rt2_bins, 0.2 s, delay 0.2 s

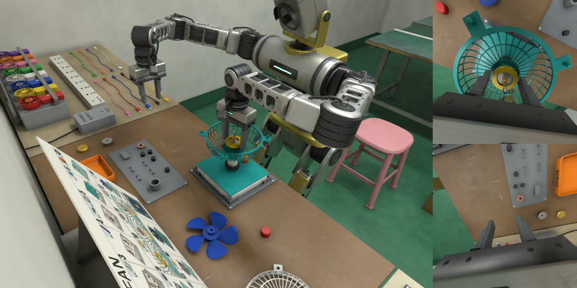R 449 -277 197, 0 0 -100, 100 1 0, 45. L 340 41 159, 0 0 -100, 17 -99 0, 60. Base. Camera 845 585 718, -49 -61 -62, -79 61 2

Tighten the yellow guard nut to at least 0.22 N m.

0 128 128 128 128 128 128 150 128 128 128 128 128 212 116 128 128 128
